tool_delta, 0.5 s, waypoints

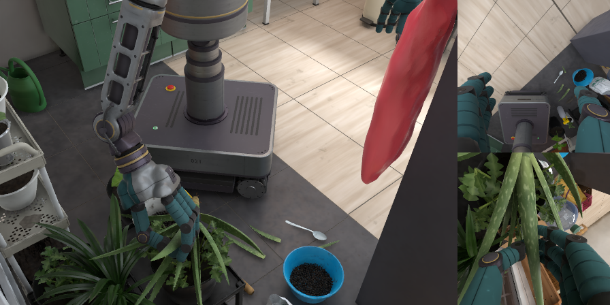R -125 973 680, 41 80 -43, 90 -43 6, 0, tips 0 -17 231, 37 14 235, 0 10 233, -37 12 234. L 590 842 1457, 0 100 0, -13 0 -99, 202, tips 0 120 232, 37 -117 234, 0 -117 234, -37 -117 234. Camera 1582, 0 69 73, 100 0 0

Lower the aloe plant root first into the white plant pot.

R506505462493497523500t500518492i500487495m500493497r500491496 L500499500500500500500
